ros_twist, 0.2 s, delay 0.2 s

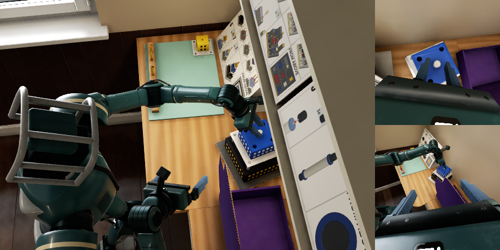R 364 -61 516, 46 69 -56, 89 -32 33, 110. L 647 235 229, 56 -19 -81, -32 -95 0, 36. Base. Camera 357 -547 1623, 2 51 -86, 100 -7 -1

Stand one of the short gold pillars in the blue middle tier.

right_twist: {linear: {x: 0.000, y: 0.000, z: 0.000}, angular: {x: 0.00, y: 0.00, z: 0.00}}
right_gripper: {position: 0.110}
left_twist: {linear: {x: -0.140, y: 0.169, z: 0.054}, angular: {x: -0.01, y: 0.00, z: 0.26}}
left_gripper: {position: 0.028}
cmd_vel: {linear: {x: 0.000, y: 0.000}, angular: {z: 0.00}}
